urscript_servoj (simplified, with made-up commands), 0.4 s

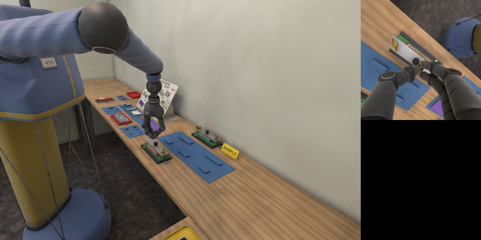R joints 100 16 -112 113 -69 2 15, 626 38 911, -1 0 -100, -98 17 1, 0, tips 0 -12 176, 15 9 178, -15 8 178. Torso joints 739. Base. Camera 905 -871 1422, -14 90 -41, 98 17 5
servoj([1.7432, 0.2797, -1.9513, 1.9670, -1.2089, 0.0341, 0.2638])
rq_move(255)
set_thumb([0.000, -0.012, 0.176])
set_index([0.015, 0.009, 0.178])
set_middle([-0.015, 0.008, 0.178])
set_torso([0.739])
set_base([0.000, 0.000, 0.0000])

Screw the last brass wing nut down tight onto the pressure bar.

servoj([1.7287, 0.1851, -1.9620, 1.9941, -1.1826, 0.0058, 0.3732])
set_thumb([0.000, 0.002, 0.170])
set_index([0.015, -0.001, 0.173])
set_middle([-0.015, -0.003, 0.173])
set_torso([0.741])
